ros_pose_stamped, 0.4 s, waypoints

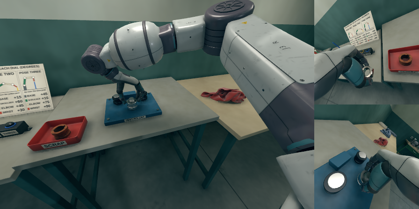R 777 -188 82, -1 0 -100, -2 -100 0, 53, tips 22 20 153, 30 93 155, 5 94 155. L 687 314 164, 1 0 -100, -97 -26 -1, 44, tips 22 -25 153, 30 -89 155, 6 -89 155. Camera 255 -44 398, 72 -42 -56, -51 -86 0
right_pose: {position: {x: 0.7773, y: -0.1876, z: 0.0822}, orientation: {x: 1.000, y: -0.008, z: -0.004, w: 0.000}}
right_gripper: {position: 0.0531}
right_thumb: {thumb_x: 0.0220, thumb_y: 0.0200, thumb_z: 0.1533}
right_index: {index_x: 0.0302, index_y: 0.0933, index_z: 0.1545}
right_middle: {middle_x: 0.0054, middle_y: 0.0938, middle_z: 0.1550}
left_pose: {position: {x: 0.6875, y: 0.3140, z: 0.1640}, orientation: {x: -0.794, y: 0.608, z: -0.003, w: 0.002}}
left_gripper: {position: 0.0440}
left_thumb: {thumb_x: 0.0216, thumb_y: -0.0248, thumb_z: 0.1533}
left_index: {index_x: 0.0299, index_y: -0.0892, index_z: 0.1550}
left_middle: {middle_x: 0.0057, middle_y: -0.0892, middle_z: 0.1547}

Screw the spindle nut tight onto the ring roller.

right_pose: {position: {x: 0.7661, y: -0.2152, z: 0.1483}, orientation: {x: 0.999, y: 0.053, z: -0.003, w: 0.000}}
right_gripper: {position: 0.0679}
right_thumb: {thumb_x: 0.0220, thumb_y: 0.0142, thumb_z: 0.1533}
right_index: {index_x: 0.0298, index_y: 0.1014, index_z: 0.1543}
right_middle: {middle_x: 0.0053, middle_y: 0.1026, middle_z: 0.1550}
left_pose: {position: {x: 0.7090, y: 0.1884, z: 0.1596}, orientation: {x: -0.827, y: 0.563, z: -0.003, w: 0.001}}
left_gripper: {position: 0.0290}
left_thumb: {thumb_x: 0.0235, thumb_y: -0.0517, thumb_z: 0.1474}
left_index: {index_x: 0.0291, index_y: -0.0723, index_z: 0.1504}
left_middle: {middle_x: 0.0059, middle_y: -0.0814, middle_z: 0.1524}
